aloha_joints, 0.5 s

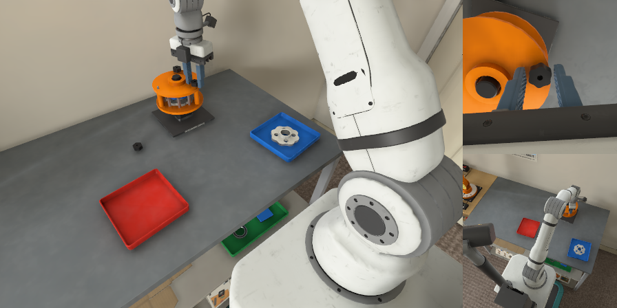R joints 4 37 90 0 53 64, 650 -46 151, 0 0 -100, -93 -37 0, 32. Torso joints 481. Base. Camera 44 282 541, 55 -43 -72, -61 -80 0
[0.078, 0.651, 1.563, 0.003, 0.928, 1.111, 0.30, 0.481, 0.000, 0.000, 0.000]

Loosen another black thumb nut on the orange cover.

[0.078, 0.652, 1.561, 0.003, 0.928, 2.262, 0.00, 0.481, 0.000, 0.000, 0.000]
